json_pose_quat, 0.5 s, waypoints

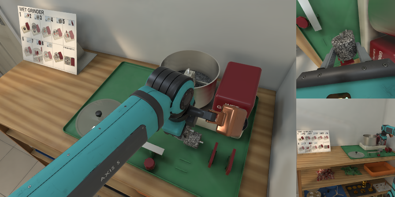R 663 14 151, 27 -2 -96, 93 24 26, 55. Base. Camera 383 -163 667, 43 50 -75, 67 -74 -10
{"arm": {"position": [0.663, 0.014, 0.151], "rotation": [0.115, 0.610, 0.780, 0.078], "gripper": 0.055}, "base": [0.000, 0.000, 0.000]}

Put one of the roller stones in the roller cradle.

{"arm": {"position": [0.748, 0.091, 0.257], "rotation": [0.071, 0.611, 0.788, 0.021], "gripper": 0.045}}
